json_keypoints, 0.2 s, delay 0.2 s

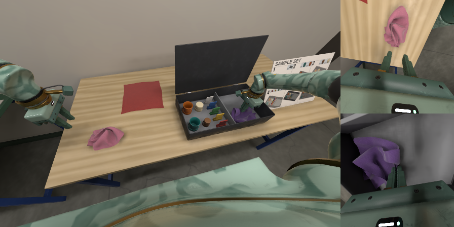R 426 -556 40, -7 0 -100, 100 -2 -7, 4. L 440 316 220, 0 0 -100, -100 3 0, 30. Base. Head -14 55. Camera 122 -17 606, 56 -14 -82, -24 -97 0
{"right": {"points": [435.1, -555.2, 160.1, 414.4, -555.6, 41.3, 437.9, -556.1, 39.5]}, "left": {"points": [440.4, 316.1, 340.0, 415.6, 316.6, 220.0, 465.3, 315.4, 220.0]}, "base": [0.0, 0.0, 0.000], "head": [-0.242, 0.961]}

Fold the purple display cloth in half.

{"right": {"points": [464.9, -555.1, 153.9, 446.3, -555.8, 35.0, 466.2, -556.2, 33.5]}, "left": {"points": [440.2, 316.2, 340.0, 415.4, 316.7, 220.0, 465.1, 315.4, 220.0]}, "base": [0.2, 0.0, 0.000]}
